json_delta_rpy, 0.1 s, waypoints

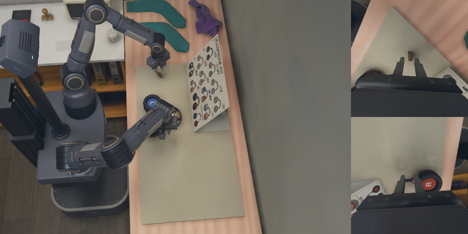R 467 -65 101, 1 0 -100, -100 8 -1, 23. L 459 297 75, 0 0 -100, 82 57 0, 28. Base. Camera 440 -787 1706, 4 44 -90, 100 -8 1

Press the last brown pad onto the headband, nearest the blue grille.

{"right": {"position": {"x": -64.0, "y": -94.1, "z": 24.8}, "rotation": {"roll": 0.0, "pitch": -0.7, "yaw": -0.1}}, "left": {"position": {"x": 3.2, "y": -1.7, "z": -2.7}, "rotation": {"roll": -0.2, "pitch": -0.4, "yaw": 2.0}}, "base": {"forward": -0.1, "left": -0.1, "turn_left": 0.0}}
